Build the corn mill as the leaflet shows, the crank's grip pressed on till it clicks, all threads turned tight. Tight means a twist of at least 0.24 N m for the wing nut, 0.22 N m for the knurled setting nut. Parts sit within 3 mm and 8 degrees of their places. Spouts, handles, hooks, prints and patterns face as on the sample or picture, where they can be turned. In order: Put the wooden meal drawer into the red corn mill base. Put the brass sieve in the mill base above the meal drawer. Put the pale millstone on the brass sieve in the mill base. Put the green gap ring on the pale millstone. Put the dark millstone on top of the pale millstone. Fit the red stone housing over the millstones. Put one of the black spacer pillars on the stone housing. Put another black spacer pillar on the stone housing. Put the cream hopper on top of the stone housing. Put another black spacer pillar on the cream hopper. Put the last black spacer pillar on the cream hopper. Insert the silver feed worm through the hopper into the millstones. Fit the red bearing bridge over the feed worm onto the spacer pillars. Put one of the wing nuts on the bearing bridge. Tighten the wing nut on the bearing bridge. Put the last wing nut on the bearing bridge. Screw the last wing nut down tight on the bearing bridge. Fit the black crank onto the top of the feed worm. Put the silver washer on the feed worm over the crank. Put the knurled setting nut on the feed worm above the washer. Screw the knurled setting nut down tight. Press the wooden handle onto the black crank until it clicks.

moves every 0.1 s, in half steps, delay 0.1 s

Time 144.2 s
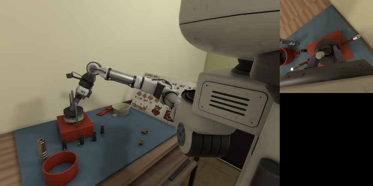C517 R419577415452586484467499595044e535548419

R502500500
hold
hold
R500500500
R502504498
R502508498
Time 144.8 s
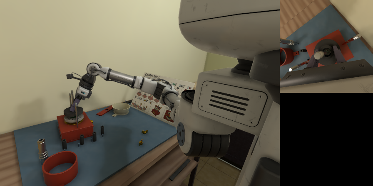C517 R419577415452586484467499595044e535549419

R502508500
R500508502
R500508500
R500510500
R500508500
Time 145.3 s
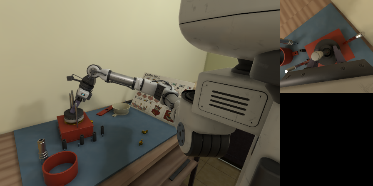C517 R419580415452586484467499595044e535550419

R502506500
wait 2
R500500500
hold
R500502500500500500511
hold
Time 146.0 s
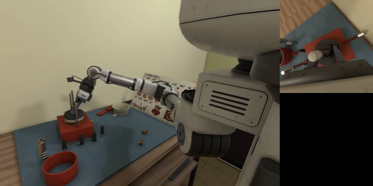C517 R419581415452586484467499595044e536551419

hold
hold
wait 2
R502496500
R510484504
R520464508
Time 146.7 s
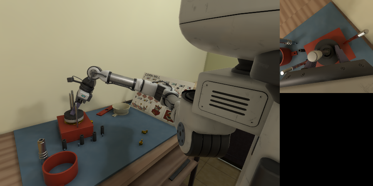C517 R420581415452586484467499595055e536550419

R528440510
R532422508
R530406492
R526400468
R526424430
